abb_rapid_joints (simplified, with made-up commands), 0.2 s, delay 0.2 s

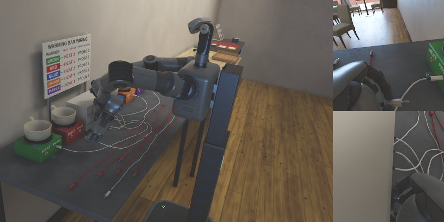R joints 87 10 -96 51 -87 81 -3, 560 89 34, 30 33 -90, -39 -81 -43, 0, tips 16 34 108, 25 54 109, 6 45 64, -14 43 56. L joints 96 75 -120 117 -118 81 5, 464 336 75, 45 6 -89, 30 -95 9, 0, tips 16 -33 108, 24 -53 110, 6 -45 64, -14 -43 57. Torso joints 698. Base. Camera -207 1378 827, 25 -88 -41, -93 -33 13
T_ROB_R: MoveAbsJ [86.7,10.3,-95.5,50.6,-87.2,80.5,-3.2], v10, fine, tool0;
T_ROB_R: g_MoveTo 0.0;
T_ROB_R: Set_thumb [15.9,34.4,107.6];
T_ROB_R: Set_index [24.5,53.7,108.8];
T_ROB_R: Set_middle [5.6,44.7,63.5];
T_ROB_R: Set_ring [-13.6,42.8,56.2];
T_ROB_L: MoveAbsJ [96.0,75.0,-120.0,116.5,-118.5,80.7,4.7], v10, fine, tool0;
T_ROB_L: g_MoveTo 0.0;
T_ROB_L: Set_thumb [16.5,-33.2,107.8];
T_ROB_L: Set_index [24.5,-53.5,109.6];
T_ROB_L: Set_middle [5.6,-44.8,63.8];
T_ROB_L: Set_ring [-13.6,-43.1,56.7];
Set_torso [697.8];
Set_base [0.0,0.0,0.0];

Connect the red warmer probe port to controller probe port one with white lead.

T_ROB_R: MoveAbsJ [86.4,8.5,-95.3,46.2,-87.0,80.8,-5.9], v100, fine, tool0;
T_ROB_R: Set_thumb [23.0,57.8,93.9];
T_ROB_R: Set_index [23.0,32.2,91.3];
T_ROB_R: Set_middle [5.6,44.7,63.6];
T_ROB_R: Set_ring [-13.6,42.7,56.2];
T_ROB_L: MoveAbsJ [96.0,75.0,-120.0,116.4,-118.6,80.5,4.4], v10, fine, tool0;
T_ROB_L: Set_thumb [20.7,-46.2,101.7];
T_ROB_L: Set_index [23.5,-41.8,101.5];
T_ROB_L: Set_middle [5.6,-44.8,63.7];
T_ROB_L: Set_ring [-13.5,-43.2,56.6];
